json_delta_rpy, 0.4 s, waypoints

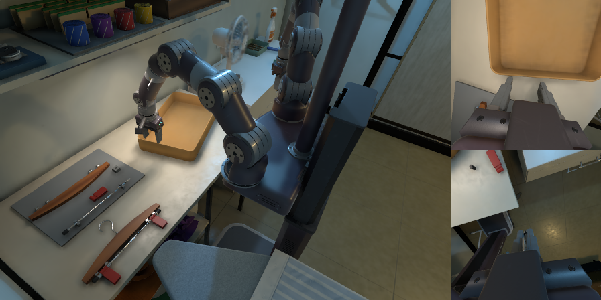R 214 -483 1035, 0 -1 -100, -9 -100 1, 8. L 528 84 932, 10 -14 -98, -98 -17 -7, 54. Base. Camera -137 708 1678, 33 -66 -67, -85 -51 8

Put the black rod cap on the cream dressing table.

{"right": {"position": {"x": 0.0, "y": 0.2, "z": 0.2}, "rotation": {"roll": -0.1, "pitch": 0.0, "yaw": 0.0}, "grip": 0.00}, "left": {"position": {"x": 53.5, "y": 154.2, "z": -16.5}, "rotation": {"roll": 5.3, "pitch": -1.3, "yaw": -4.5}}}
